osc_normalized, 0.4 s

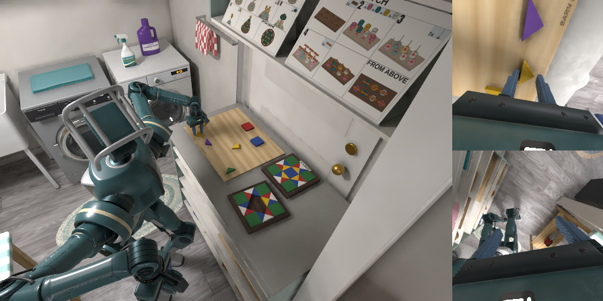R 307 -370 313, 0 0 -100, 0 -100 0, 110. L 141 563 39, -1 0 -100, -72 -69 0, 36. Base. Camera 527 -572 1099, -13 69 -72, 98 19 0

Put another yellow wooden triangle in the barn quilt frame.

[0.000, 0.000, 0.000, 0.000, 0.000, 0.000, -1.00, 0.000, -0.001, -0.031, 0.000, 0.000, 0.000, 0.35, 0.000, 0.000, 0.000]
